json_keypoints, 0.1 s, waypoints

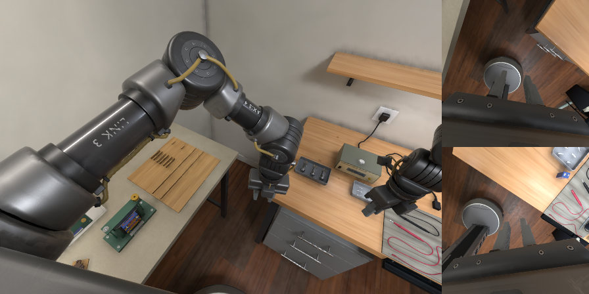R 449 -369 192, 0 0 -100, 41 -91 0, 22. L 453 -59 152, 0 0 -100, 2 -100 0, 36. Base. Camera 125 15 739, 65 14 -74, 20 -98 0
{"right": {"points": [449.5, -369.3, 311.8, 440.8, -350.1, 191.8, 458.1, -388.3, 191.8]}, "left": {"points": [452.8, -59.0, 271.9, 453.5, -86.6, 151.8, 452.3, -30.8, 152.0]}, "base": [0.0, 0.0, 0.000]}

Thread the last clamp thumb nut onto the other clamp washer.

{"right": {"points": [450.3, -369.9, 311.0, 441.9, -350.2, 191.1, 459.3, -388.4, 190.9]}, "left": {"points": [454.6, -58.0, 270.8, 455.7, -85.7, 150.8, 453.6, -29.9, 150.8]}, "base": [0.0, 0.0, 0.096]}
